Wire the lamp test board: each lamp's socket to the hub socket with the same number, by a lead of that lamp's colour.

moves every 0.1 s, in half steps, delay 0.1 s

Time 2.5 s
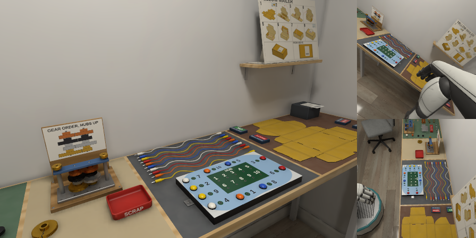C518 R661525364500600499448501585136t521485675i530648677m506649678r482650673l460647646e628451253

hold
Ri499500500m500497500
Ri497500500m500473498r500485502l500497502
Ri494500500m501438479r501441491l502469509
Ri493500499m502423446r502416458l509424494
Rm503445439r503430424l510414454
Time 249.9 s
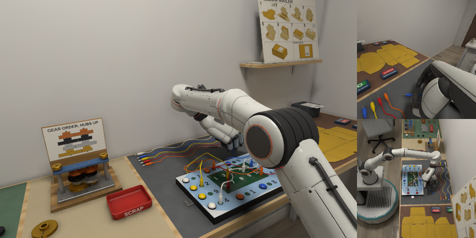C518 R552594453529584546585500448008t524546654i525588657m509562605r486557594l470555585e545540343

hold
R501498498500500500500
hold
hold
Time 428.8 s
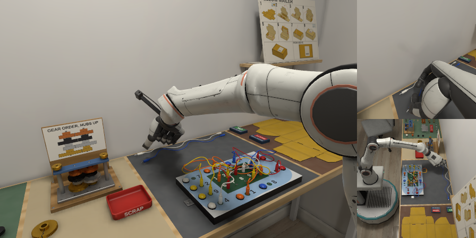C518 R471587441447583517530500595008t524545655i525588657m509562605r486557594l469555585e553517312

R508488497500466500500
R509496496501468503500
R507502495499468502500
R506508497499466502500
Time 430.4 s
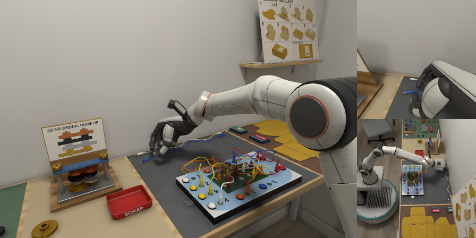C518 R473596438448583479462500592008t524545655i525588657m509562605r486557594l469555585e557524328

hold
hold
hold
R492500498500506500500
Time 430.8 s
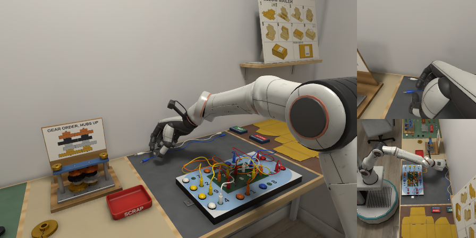C518 R473596438448583479462500592008t524545655i525588657m509562605r486557594l469555585e557524328

R479504496500514500500
R467508494500520500500
R464514495500524500500
R475526496501518498500
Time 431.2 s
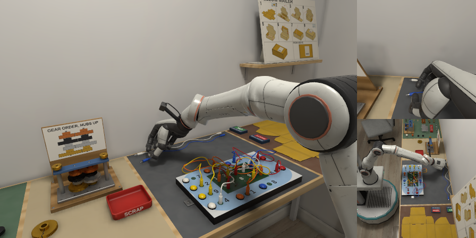C518 R468598438446583484473500596008t524545655i525588657m509562605r486557594l469555585e555523326

R490532497
R500530500
R501522498
hold
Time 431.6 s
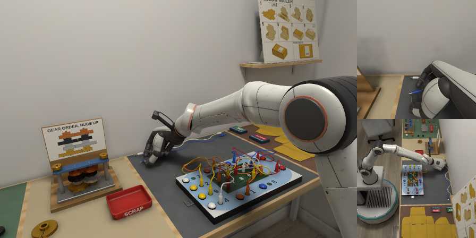C518 R466605438446583488478500598008t524545655i525588657m509562605r486557594l469555585e553523325

R501504498
Rt500502500i500497500
Rt499504500i500495500
hold
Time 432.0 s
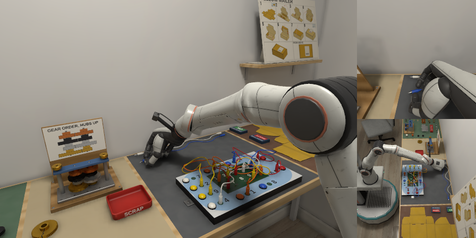C518 R466605438446583488478500598006t525546654i525586657m509562605r486557594l469555585e553523325

Rt499504500i500495500
Ri500495500
Rt499503500i500495500
Rt499503500i501495500
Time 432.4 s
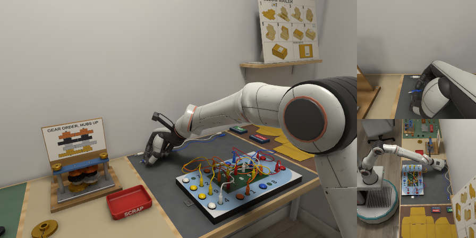C518 R466605438446583488478500598000t525550654i526581657m509561605r486557594l469555585e553523325

Rt499504500i501495500
Rt499500500i500498499
Rt499503499i500496498m500500498r500500498l501501498
Rt500506498i501494497m500499495r500500496l501501496
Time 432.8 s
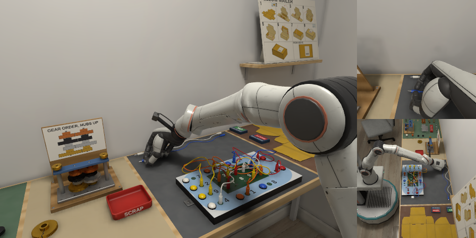C518 R466605438446583488478500598000t525552654i526578657m509561605r486557594l469555585e553523325

Rt500506498i501494497r500500496
Rm500500495r500500496l501501496
Rt500506498m500500495r500500496l501501496
Rr500500496
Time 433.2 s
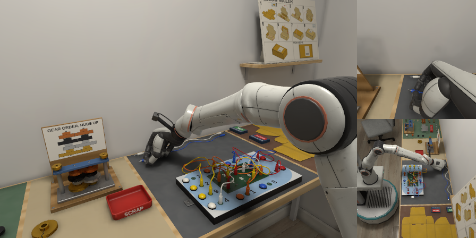C518 R466605438446583488478500598000t525552654i526576656m509561599r486557589l470557580e553523325

Rm500500496r500501496l500501497
Rm500500496r500501496l500501497
hold
Rm500501496r499501496l500501497
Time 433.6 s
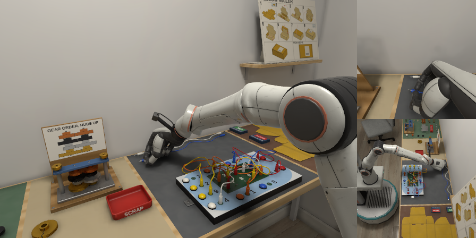C518 R466605438446583488478500598000t525552654i526576656m509561594r486558584l470558576e553523325

hold
R501500498501502498500
R501494498501504494500m500502498r500502498l500501499
R500486496502508488500
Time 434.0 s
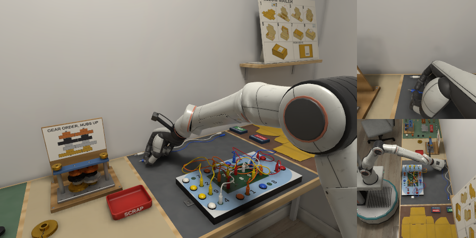C518 R466605438447584488479500598000t525552654i526576656m509562590r486559581l469559573e553523325

R504474493505510482500
R514466489507512479500
R540464480505514478500
R565464471503514477500
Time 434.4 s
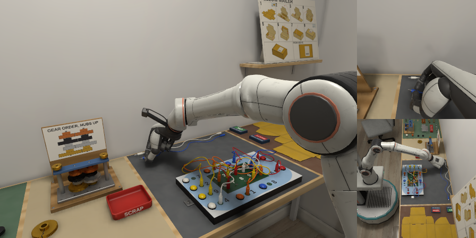C518 R468601437458590495487499599000t525552655i526576656m509564589r486560579l469560573e552521321

R582464464502512479500
R590468461501510480500
R593470460501510480500
R593470460498510481500
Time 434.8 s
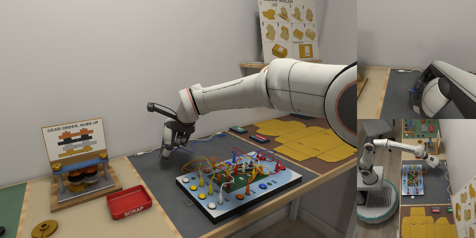C518 R487594429470596500496499600000t525552655i526576656m509564589r486560579l469560573e559515309

R591470459498508481500
R591472459498508481500
R591472459498510481500
R593470460497510480500
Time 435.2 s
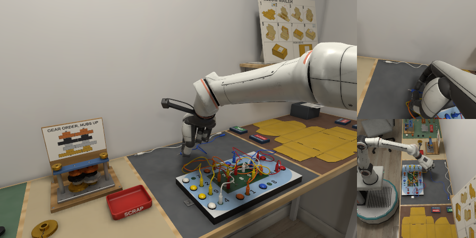C518 R507588421482598502503498600000t525552655i526576656m509564589r486560579l469560573e566511296

R593470460498510478500
R590472461497510480500
R588472460497510480500
R593470460497510480500
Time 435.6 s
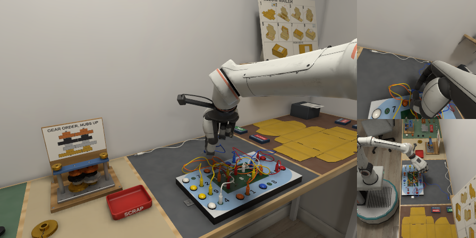C518 R527582412495600503511498599000t525552655i526576656m509564589r486560579l469560573e572510284

R593472460495510479500
R590472461495510479500
R588474460495512479500
R584476460494514477500
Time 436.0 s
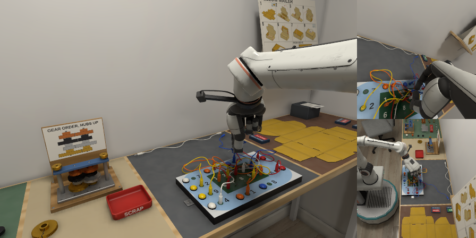C518 R547576403509600501518497598000t525552655i526576656m509564589r486560579l469560573e576510274

R569482466492516471500
R549488471490518468500
R532496478488518467500
R517502484488518467500
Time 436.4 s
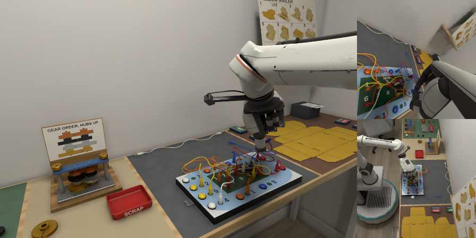C518 R561572396528596494530497595000t525552655i526576656m509564589r486560579l469560573e578511271

R512504486485520468500
R512504486485520468500
R512504486484520469500
R511508488484520469500
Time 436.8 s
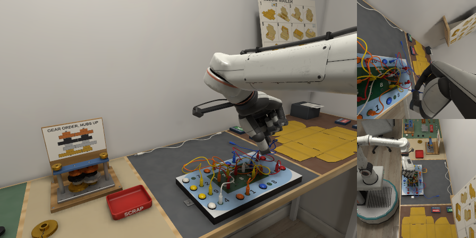C518 R565572392547586481543497590000t525552655i526576656m509564589r486560579l469560573e574510280

R510514489483520471500
R508524488481520472500
R506540492482518475500
R502552496483516476500
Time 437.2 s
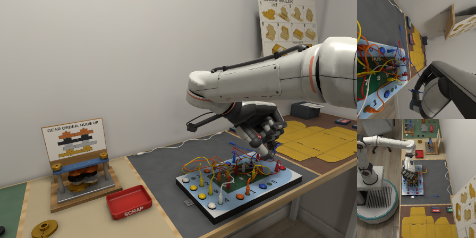C518 R568575389559572464555496584000t525552655i526576656m509564589r486560579l469560573e567510292

R501556498485514481500
R502550501489510486500
R503536499492506489500
R501522498496504495500
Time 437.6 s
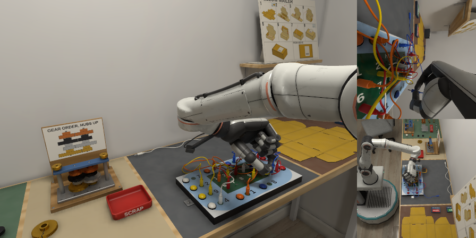C518 R568586388564560453562496579000t525552655i526576656m509564589r486560579l469560573e560514305

R501508498498502499500i501495498r499501500
Rt500504499i501497499
Rt500503499m500499503r500500502l501499501
Rm500499504r500499503l501498502
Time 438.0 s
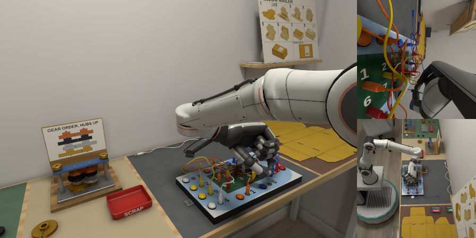C518 R568587388564559451563496578000t525553655i527577657m509564589r485561580l469560573e558515308

Rm500499504r500499503l501498503
Rm500500503r500499502
hold
hold
R501504498496500495500
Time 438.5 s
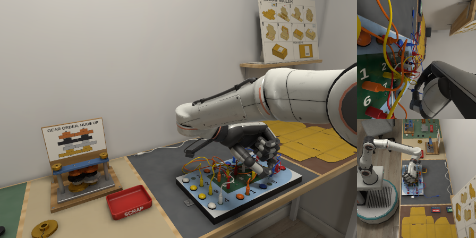C518 R568587388564559451563496578000t525553655i527577657m509563594r486559583l469558576e558515307

R504508497492500494500
R504510497490500493500t500503498r500500501l501500501
R504510497492502494500
R501510498496500495500
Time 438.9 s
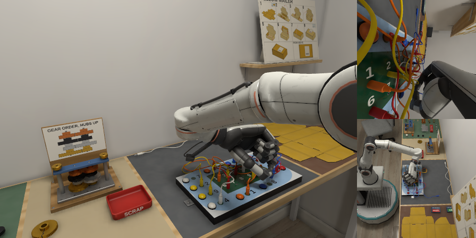C518 R569589388567554448563498578000t525553655i527577657m509563594r486559584l469558576e557516310

R501510498t500503499m500500501
R501508498
R500506500
R500502500501500503500
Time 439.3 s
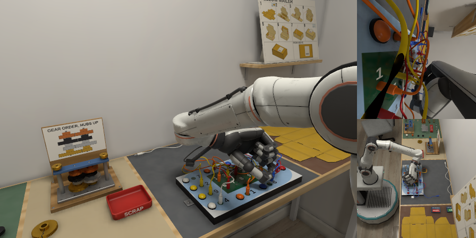C518 R569591388568551447563498578000t525552655i527577657m509563595r486559584l470558577e556516312

R497500501503500504500
R496500503503500504500
R496500503503500504500
hold
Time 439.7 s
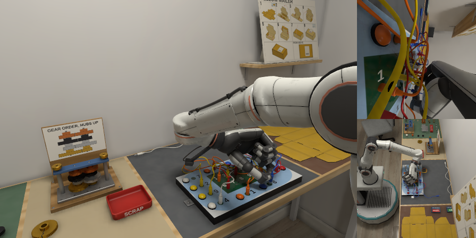C518 R568591388567553448563498578000t524552655i527577657m509563595r486559584l470558577e556516312

hold
hold
hold
hold
R499500497512500495500t500505498i500495498
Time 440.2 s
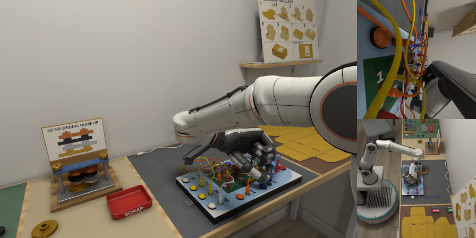C518 R568592389566554448563498578000t524552655i527577657m509563595r486559584l470558577e556516311

R498500495519500490500t501508496i501493496m500500498r500501498l500501498
R500504496514500491500t501509496i501491495m500501496r499501497l500501497
R501510498t502510495i502490494r499501497
R503512499t502512494i502488493m500501497r499501497l500501498
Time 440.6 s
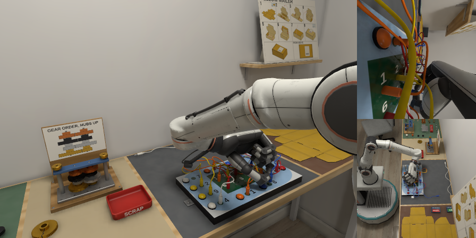C518 R568592388569555453562488577000t524553655i526577657m509563593r486560583l469558575e555516310

R503510499t503513494i503487493m500500498
Rt503515493i503485492r500501498
R502504496t503516492i503484490m500500499
hold
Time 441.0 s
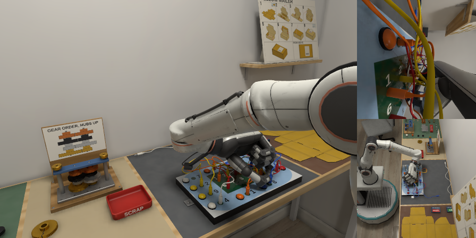C518 R568593388569555453562488577000t523553654i527577658m509564590r485561580l469559573e555516311

hold
hold
R501502498
hold
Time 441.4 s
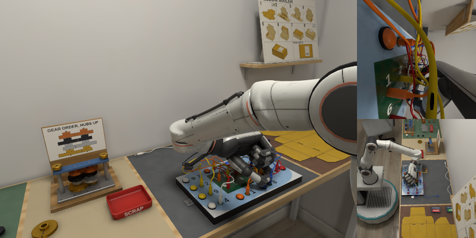C518 R568593388569555453562487577000t523554654i532577658m509564589r486561580l469559573e555516311

hold
hold
hold
R501500498t504514493i498485490r500501500
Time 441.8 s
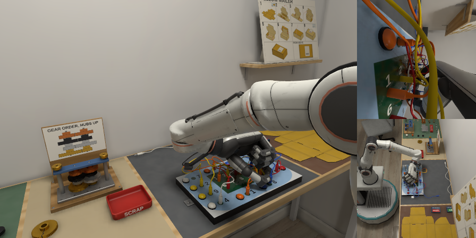C518 R568594388569555453562487577000t522554654i532576658m509564589r486561580l469559573e555516311

R501498498t503507496i496492493m500499506r500498505l502498503
Rt503499499i497502497m499501510l502495506
R503494499t502495500i499508499m499498514r500497511l501497510
R505490496502500501500t502495501i499509500
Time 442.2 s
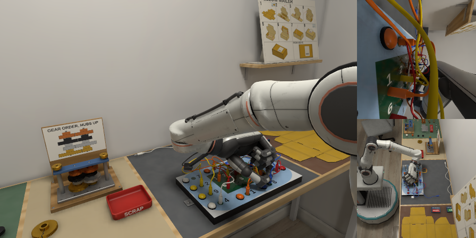C518 R568593388569555453562488577000t524553654i526578656m509564597r486559585l470556577e555516311

R505488494t501495501r500499506
R506488492501500503500t500498501i499502501m500500502r500500503l500500503
R505490494i500499500r500500502
R505492496
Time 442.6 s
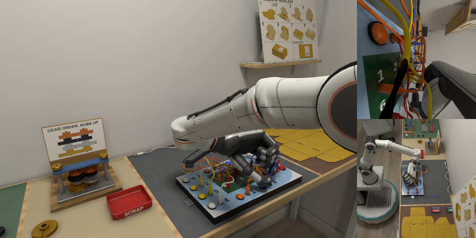C518 R569591387568556453563488577004t525548655i525586657m509562605r486557593l469556584e556515309

Rl501500500
hold
Rt500503500i500497500
Rt500505500i500495500
hold
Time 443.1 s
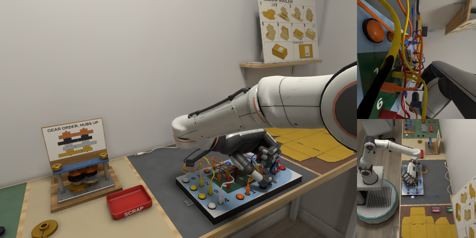C518 R569591387568556453563488577002t524549655i525584657m509562605r486557593l470556585e557515308

Rt500504500i501495500
Rt500503500i501495500
Rt500503500i501495500
Rt500501499i500498499
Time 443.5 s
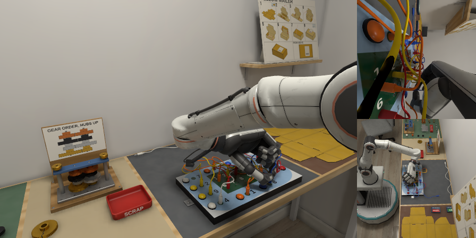C518 R569591387568556453562488577000t524554655i526579658m509562605r486557593l470556585e557515308

Rt501506496i501493496m500500497r500500497l500500497
Rt501510494i501490494m500500495r500500496l501500496
Rt502511495i502489494r500500496
Rm500500495r500500496l501501496
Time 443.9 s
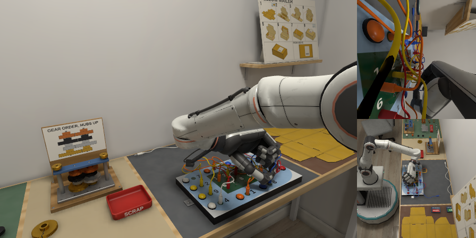C518 R569591387568556453563488577000t524555654i526577656m509562601r486557590l470556582e557515308

R503504499i502490495m500500496r500500496
R503508499m500500496r500501496l501501497
R502512496t502511495i502489494m500500496r500501496l500501497
R503516495500500500500m500500496r500501496l500501497
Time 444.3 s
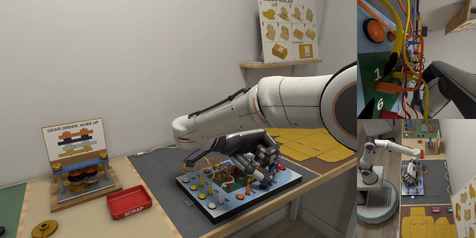C518 R569591387568556454562488577000t523556654i526577656m509562596r486558586l470557578e557515308

R503518495m500500496r500501496l500501497
R503518495m500501496r499501497l500501497
Rr499501497
hold
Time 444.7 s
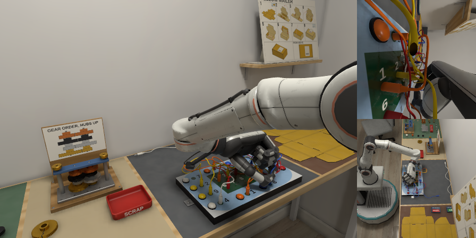C518 R569593387568557454562487577000t522556653i526577656m509563591r486559581l469558574e557515308

Rm500501498r500502499l500501499
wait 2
R503508495t504509496i502490495r499501499
R503504495t504508497i502491496
R503502495498500499500t503504498i501495497m500500503r500499502l501499502
R502500496t502497500i500502499m500499508r500499506l501498504
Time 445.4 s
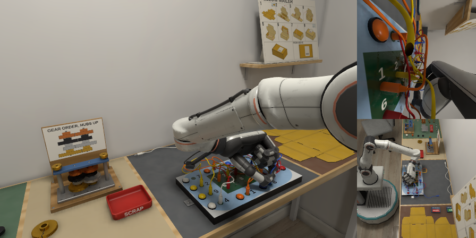C518 R569593387568557454562487577000t523556653i527577656m509564589r485561579l469560572e557515308

Rt501492501i499507500m500498514r500497512l501497510
Rt501492502i499508501m500499512r500498510
R496498503t500493501i498507501
R489490508i499502500m500500503r500500503l501500502
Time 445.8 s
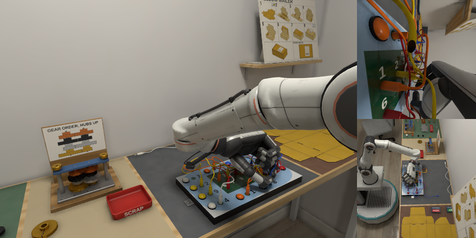C518 R569593387568557454562488577001t525550654i526584656m509562602r486558590l469556581e557515308

R482470513m500500502l501500502
R480446517501500503500t500498500i500501500l501499502
R487430511508502511500i500502500
R496426507515502519500
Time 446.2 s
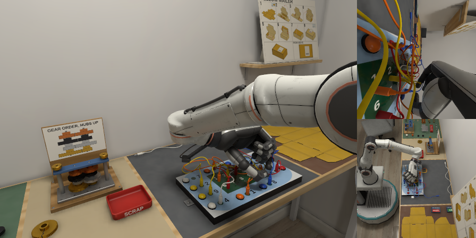C518 R565586390568557454562488577007t524546654i525587657m509562605r486558593l470556584e556515309

R502430517518502525500
R504444531521502529500
R505462552523504530500
R504476567523504530500
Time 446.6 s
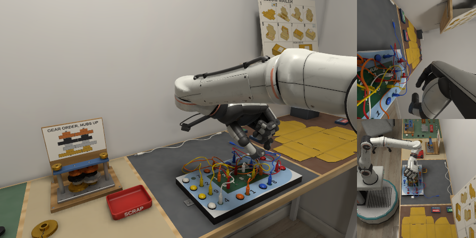C518 R564573394556574462566489575008t524545654i525588657m509562605r486557594l470555585e561513303

R504484574523504530500
R503486576524504528500
R503490576526504529500
R503496576528504528500
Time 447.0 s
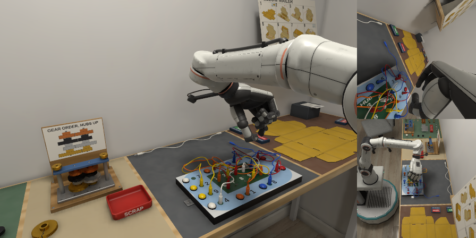C518 R564570411536589473570493571008t524545654i525588657m509562605r486557594l470555585e562514307

R503502576528504528500
R503508576528504528500
R504516574529504526500
R503524576529504526500
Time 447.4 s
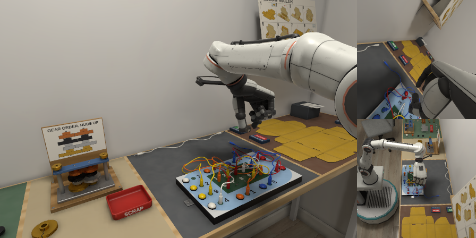C518 R563571429516598490574495567008t524545654i525588657m509562605r486557594l470555585e564515311

R502532575529504526500
R503538576531506527500
R504542574531506527500
R504544574531506527500
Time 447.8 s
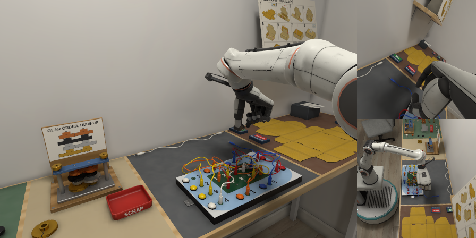C518 R563577447497599509577497563008t524545654i525588657m509562605r486557594l470555585e566516315

R501546568531508527500
R501550559530508525500
R503552538531508523500
R503552515529506522500
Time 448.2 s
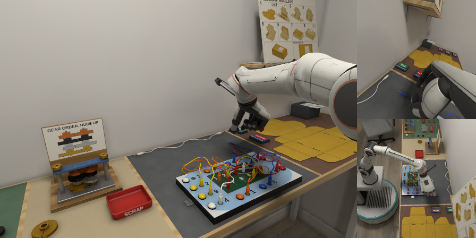C518 R562587463479593530581499559008t524545654i525588657m509562605r486557594l470555585e567518319

R500542500523504516500
R500528496513504509500
R500514496506502505500
R500504496
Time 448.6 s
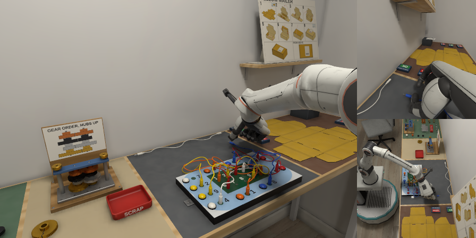C518 R562595467470584546583500556008t524545654i525588657m509562605r486557593l470555585e569517317

hold
hold
hold
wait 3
R499498497
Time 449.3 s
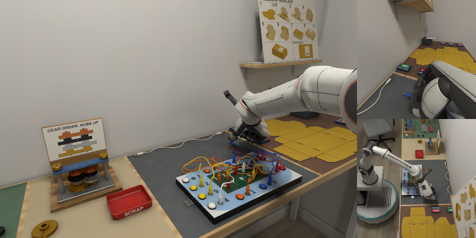C518 R562596466469583547583500556008t524545654i525588657m509562605r486557593l470555585e569516316

hold
hold
hold
R495502506500502500500
R488506514
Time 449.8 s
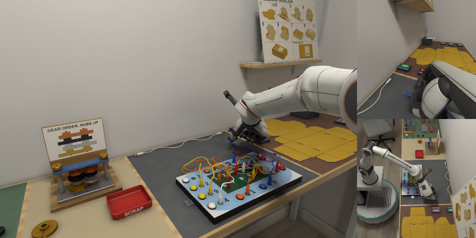C518 R562596466469583547583500555008t524545654i525588657m509562605r486557593l470555585e569516316

R481514519500502500500
R480520521
R486528513
R495532504
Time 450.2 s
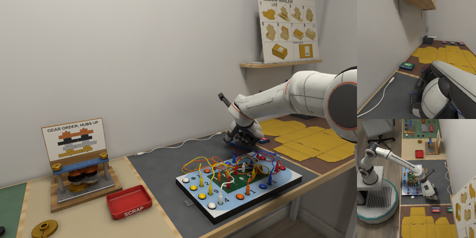C518 R558600471470583547584500554008t524545654i525588657m509562605r486557593l470555585e567519321

R501528498
R501520498
R501508498
R501502498500502500500
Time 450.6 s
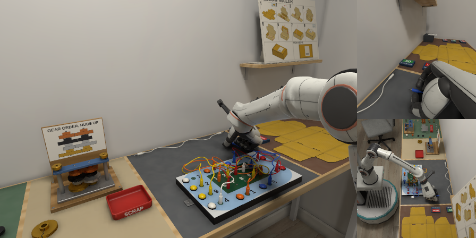C518 R558605471470583547584500554008t525545654i525588656m509562605r486557593l470555585e567520324

hold
Rt500503500i500498500
Rt500506500i500495500
hold
